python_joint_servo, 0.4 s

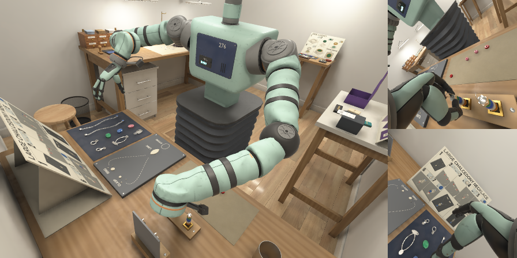R joints 43 66 -37 137 80 -108 103, 414 -217 219, 0 0 -100, 100 0 0, 81, tips 13 -10 103, 18 89 104, 3 90 105. L joints 56 42 -57 61 140 -110 -77, 471 224 53, 1 -1 -100, 71 71 0, 3, tips 15 -27 91, 15 -47 92, 6 -37 54. Torso joints 302. Base. Camera 727 472 582, -63 -52 -57, -69 72 10
right.servo_j([0.746, 1.159, -0.650, 2.383, 1.389, -1.879, 1.793])
right.gripper.move(0.081)
right.move_thumb(0.013, -0.010, 0.103)
right.move_index(0.018, 0.089, 0.104)
right.move_middle(0.003, 0.090, 0.105)
left.servo_j([0.983, 0.741, -0.999, 1.063, 2.442, -1.920, -1.349])
left.gripper.move(0.003)
left.move_thumb(0.015, -0.027, 0.091)
left.move_index(0.015, -0.047, 0.092)
left.move_middle(0.006, -0.037, 0.054)
torso.move(0.302)
base.move(0.000, 0.000, 0.000)

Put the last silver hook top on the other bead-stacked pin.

right.servo_j([0.745, 1.159, -0.649, 2.384, 1.389, -1.879, 1.794])
left.servo_j([1.099, 0.592, -1.103, 0.927, 2.498, -2.353, -1.642])
left.gripper.move(0.000)
left.move_thumb(0.015, -0.030, 0.088)
left.move_index(0.016, -0.044, 0.089)
left.move_middle(0.006, -0.038, 0.054)
